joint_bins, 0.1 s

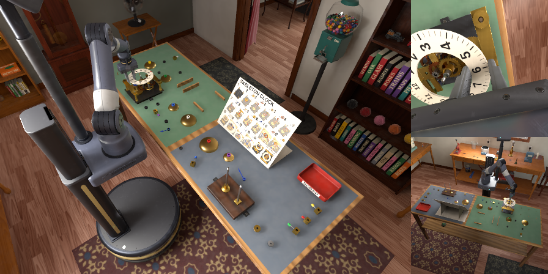R joints -56 46 76 0 58 146, 348 425 142, 0 0 -100, -100 1 0, 31. Torso joints 577. Base. Camera -60 -873 1099, 39 51 -77, 79 -61 -1

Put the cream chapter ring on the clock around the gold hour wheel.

128 130 129 128 125 130 46 128 128 128 128
